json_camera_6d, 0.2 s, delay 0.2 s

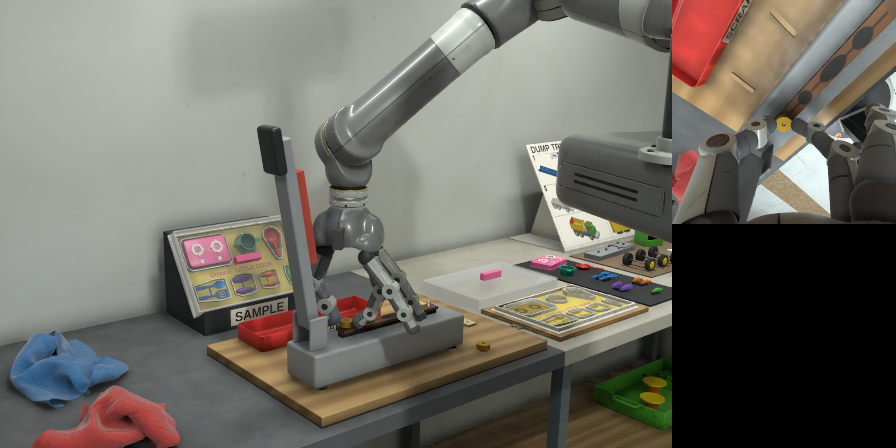R 17 142 1275, -1 97 23, 97 7 -25, 18, tips 0 -22 175, 30 110 168, 0 20 177, -30 110 168. Camera 543, 1 -97 -23
{"arm": {"position": [0.017, 0.142, 1.275], "rotation": [0.261, -0.216, 0.941, 0.965, 0.067, -0.253], "gripper": 0.018, "thumb": [0.000, -0.022, 0.175], "index": [0.030, 0.110, 0.168], "middle": [0.000, 0.020, 0.177], "ring": [-0.030, 0.110, 0.168]}}

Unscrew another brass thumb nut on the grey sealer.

{"arm": {"position": [0.017, 0.142, 1.275], "rotation": [-0.206, -0.221, 0.953, 0.978, -0.040, 0.202], "gripper": 0.004, "thumb": [0.000, -0.014, 0.173], "index": [0.030, 0.099, 0.175], "middle": [0.000, 0.007, 0.173], "ring": [-0.030, 0.099, 0.175]}}
